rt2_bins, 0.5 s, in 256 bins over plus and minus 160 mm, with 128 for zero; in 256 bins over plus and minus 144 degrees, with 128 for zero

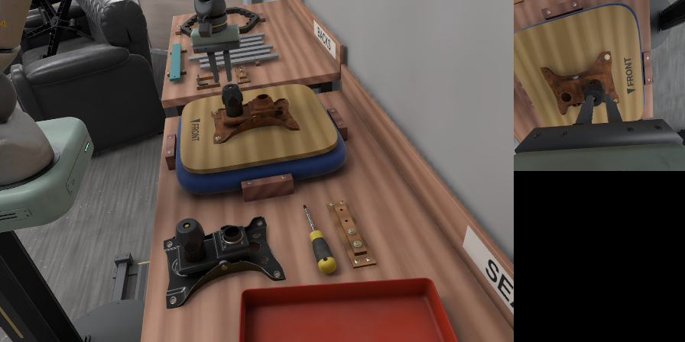R 489 226 221, 1 0 -100, -99 14 -1, 22. Base. Camera 492 -770 624, 4 81 -58, 99 -13 -11

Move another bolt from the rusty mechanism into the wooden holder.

0 100 186 80 128 128 128 204 128 128 128
